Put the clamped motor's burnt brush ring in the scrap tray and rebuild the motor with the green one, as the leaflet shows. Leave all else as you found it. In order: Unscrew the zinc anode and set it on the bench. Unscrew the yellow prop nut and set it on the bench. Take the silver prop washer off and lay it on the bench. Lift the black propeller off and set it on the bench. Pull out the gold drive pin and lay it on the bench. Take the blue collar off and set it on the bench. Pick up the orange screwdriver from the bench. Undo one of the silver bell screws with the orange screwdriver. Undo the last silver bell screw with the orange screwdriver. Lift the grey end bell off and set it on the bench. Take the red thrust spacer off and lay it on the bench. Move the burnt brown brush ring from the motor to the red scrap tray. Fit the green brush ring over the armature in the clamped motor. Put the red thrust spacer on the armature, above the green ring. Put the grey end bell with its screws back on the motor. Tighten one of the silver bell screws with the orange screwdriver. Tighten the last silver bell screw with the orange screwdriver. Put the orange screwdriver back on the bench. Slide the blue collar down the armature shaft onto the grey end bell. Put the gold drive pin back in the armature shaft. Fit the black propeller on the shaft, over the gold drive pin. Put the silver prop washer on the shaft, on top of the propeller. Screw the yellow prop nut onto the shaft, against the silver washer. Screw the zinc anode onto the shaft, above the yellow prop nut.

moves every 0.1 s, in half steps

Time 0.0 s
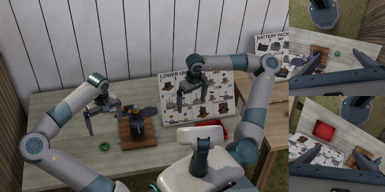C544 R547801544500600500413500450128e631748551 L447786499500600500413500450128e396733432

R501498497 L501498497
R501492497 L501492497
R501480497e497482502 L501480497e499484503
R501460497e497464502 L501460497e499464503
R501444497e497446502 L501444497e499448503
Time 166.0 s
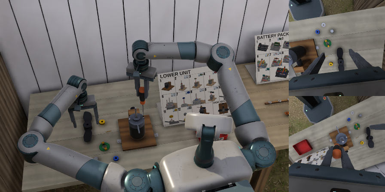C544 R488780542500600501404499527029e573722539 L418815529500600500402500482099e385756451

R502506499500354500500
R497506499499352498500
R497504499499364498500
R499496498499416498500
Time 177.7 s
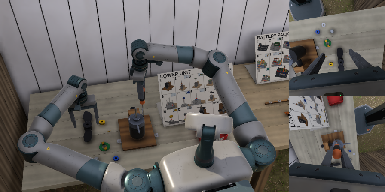C544 R487780542500600500483500401029e570734543 L418815529500600500402500482099e385756451

hold
hold
R505486497
R511470498500502500500
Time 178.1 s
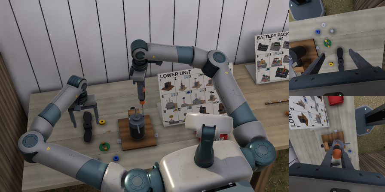C544 R487779542500600500485500401029e570734543 L418815530500600500402500482099e385756451

R543462504500510500500
R580466510500518500500
R617478515501526502500e611478517
R633488522498530501500e631472511 L506492498
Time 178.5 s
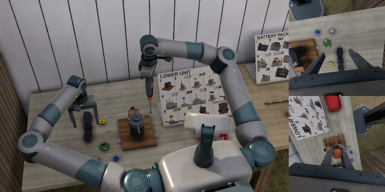C544 R500774544499600501475501403029e579731544 L417815530500600500402500482099e385756451

R639494520498532501500e635476506 L504476500
R637494521497532499500e628490503 L509456499
R635494518499532498500e623502502 L533438503
R636494520499534498500e622506498 L566432510
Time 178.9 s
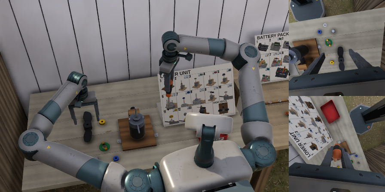C544 R522774548499600500457500410029e603728545 L420808530500600500402500482099e386754452

R637496521499534498500e621508492 L598436516
R637496521499532498500 L620444521
R639496520500532500500 L629452520
R636494520500532500500e618512472 L632456520e553460580
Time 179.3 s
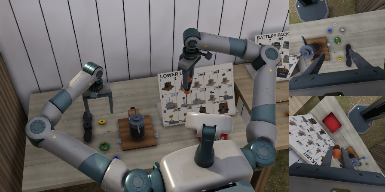C544 R545773552499600500440500420029e624729543 L439799534500600500402500482099e392748462

R636494520500532500500e619496459 L632460520
R634494521499532498500e615494453 L632462520
R634494521499532498500e609502452 L634472521
R633496522499532498500e601516454 L634482521
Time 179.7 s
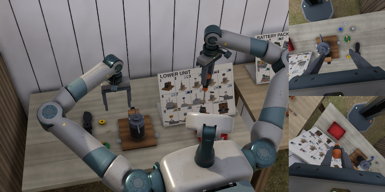C544 R567773556499600500426499432029e644729535 L461793537500600500402500482099e402741475

R636496520500532500500e597524455 L629500520
R637494521500534500500e592522451 L614518519
R634494516502534499500e589512443 L579552511
R631494519501534497500e581510441 L541580505
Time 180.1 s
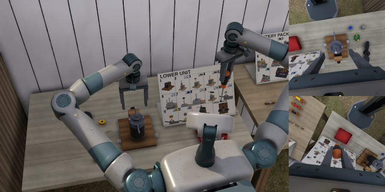C544 R587773560499600500416499446029e661733526 L478796541499600500402499482099e413739487

R628494518501532497500e573514444 L511600498
R626494522499532498500e566524451 L498600497
R618494522499528498500 L496586498
R605496516500526500500 L499568498
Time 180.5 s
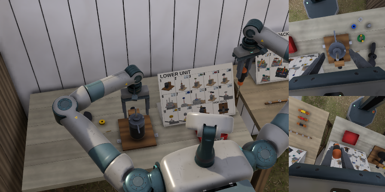C544 R609772564499600499407499462029e673736517 L479812541500600500402500482099e412747489

R572498509 L501552497
R536496501 L500546496
L498542497
L496542498
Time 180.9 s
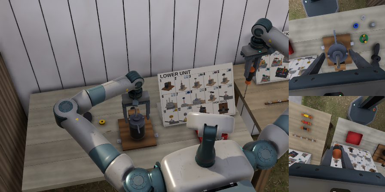C544 R618772565499600500405499469029e677739514 L480822541500600500402500482099e411753490

L496528498
hold
R501498497
L501498497501500502460
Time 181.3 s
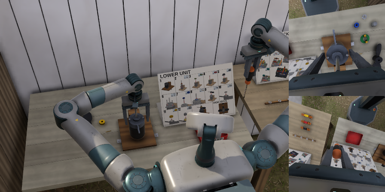C544 R618772565499600500405499469029e677738514 L479825541500600500402500482099e411755490

L499498498500500500460
L499498498500500500460
L501498497500502500490
L501498497500500500490
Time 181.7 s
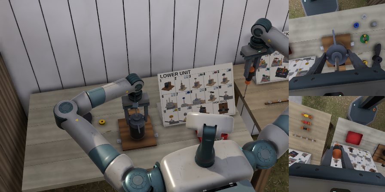C544 R618772565499600500405499469029e677739514 L479825541499600500402499482082e411755490

L501490497500500500490
L501484497
hold
hold
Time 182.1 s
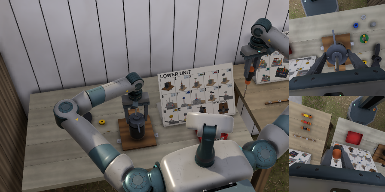C544 R618772565499600500405499469029e677739514 L479823541499600500402499482082e411754490

L501494497
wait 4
R495496496
R492496495
hold
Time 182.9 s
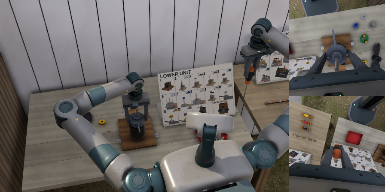C544 R618772565499600500405499469029e677738514 L480823541500600500402499482082e411754490

hold
hold
hold
L499472498
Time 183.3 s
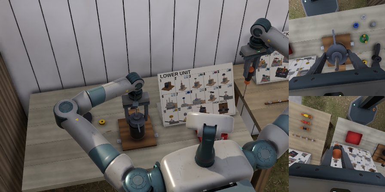C544 R617772565499600500405499469029e677738514 L480823541500600500402499482082e411754490

L499446498
L499418498
L500408496
L501402497e510446494
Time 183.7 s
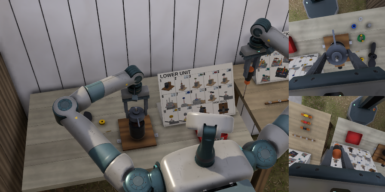C544 R617772565499600500405499469029e677738514 L480813541500600500402500482082e412749489

L500400496
L499400498
L494402494
L470420486
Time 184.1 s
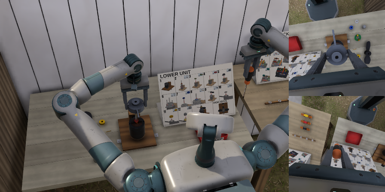C544 R617772565499600500405499469029e677739514 L480797541500600500402500482082e414740488

L440442477
L404474464e441502438
L383500458e428516425
L375532454e422536419
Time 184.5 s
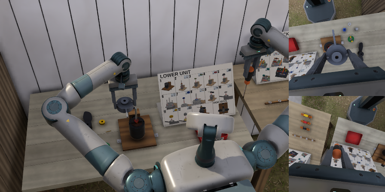C544 R617772565499600500405499469029e677738514 L467790536500600500402500482082e405738479

L381556455500500500500e425550420
R501498497 L390576459e433558424
L398586463e441558426
L402592463
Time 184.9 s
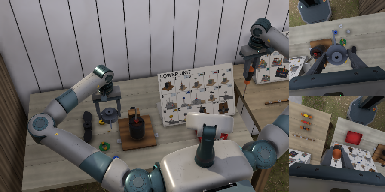C544 R617772565499600500405499469029e677738514 L446804529500600500402500482082e393747465

L402596463
L402594463
L402596463
L402596463
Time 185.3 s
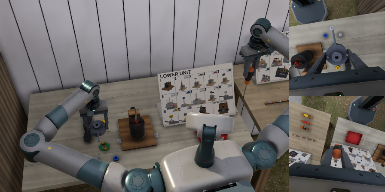C544 R617772565499600500405499469029e677739514 L430821523500600500402500482082e385757452

L404594464
L404594464e477540434
L405594463e480538435
L413596468e485534448
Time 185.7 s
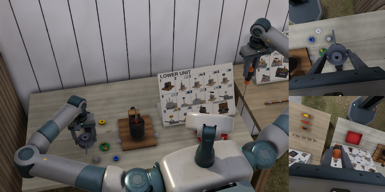C544 R617772565499600500405499469029e677738514 L414837518500600500402500482082e381765440

L427596471e489534460
L450592482
L475584490
L492566495
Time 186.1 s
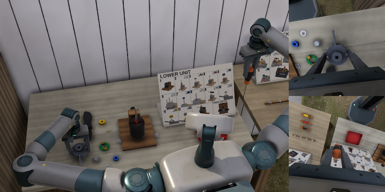C544 R617772565499600500405499469029e677739514 L405853515500600500402500482082e380770435

L501546497
L501524497
hold
L501502497
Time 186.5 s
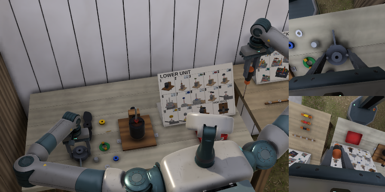C544 R617772565499600500405499469029e677738514 L405857515500600500402500482082e380773435

hold
hold
L501504497500500500516
hold
hold
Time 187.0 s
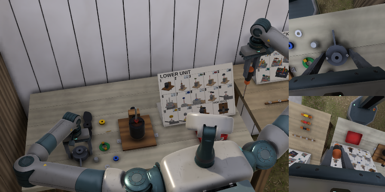C544 R617772565499600500405499469029e677739514 L405858515500600500402500482098e380773435

hold
L502486499
L502464499
L504432500
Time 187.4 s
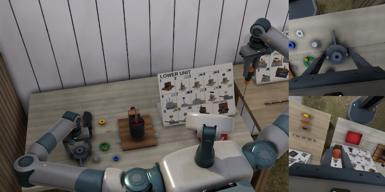C544 R617772565499600500405499469029e677739514 L405855515500600500402500482098e380772435

L507402500
L526388507500500500489
L550388515e507458529
L577396524500500500490e514458555
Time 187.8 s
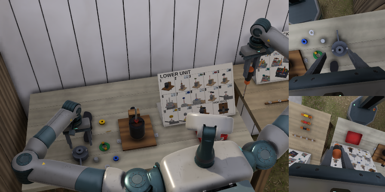C544 R617771565499600500405499469029e677738514 L410838517500600500402500482077e380767436

L592404529e519456566
L599408532500500500490e524458575
L600410531
L599410532499500498490
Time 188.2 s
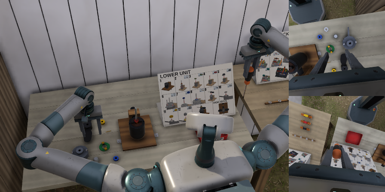C544 R617772565499600500405499469029e677739514 L426822522499600501402499482057e383760447

L599410532
L599410532499500498490
L600410531e548444583
L600410531500500500490
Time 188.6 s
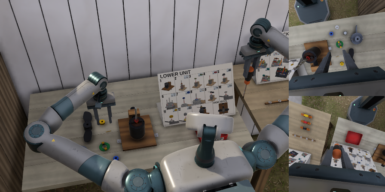C544 R617772565499600500405499469029e677739514 L443808528500600500402500482037e390752460

L601412532
L605420535500502500496
L611434536
L619454538e579456587
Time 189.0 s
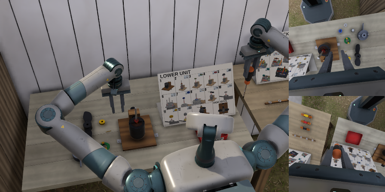C544 R617772565499600500405499469029e677738514 L458796533499600500402499483033e400743474

L623474540
L611506536
L581542526
L546576513
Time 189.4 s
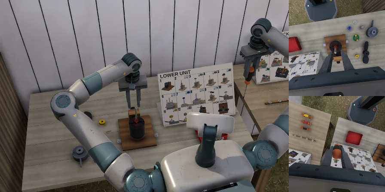C544 R618772565499600500405499469029e677738514 L478797540499600499402499483033e412739487

L517598504
L504606500e494558513
L499608498e491558508
L501594497e492550505
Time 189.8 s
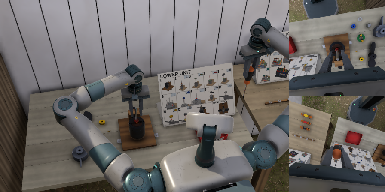C544 R617772565499600500405499469029e677738514 L479814541499600500402499483033e412748490

L500574496
L501548497
L498526497
hold
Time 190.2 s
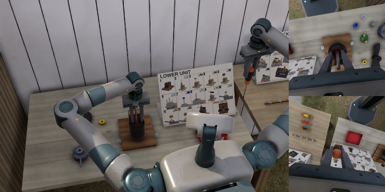C544 R617772565499600500405499469029e677739514 L480823541499600500401499483033e411753490

hold
L498498497502500499467
hold
hold
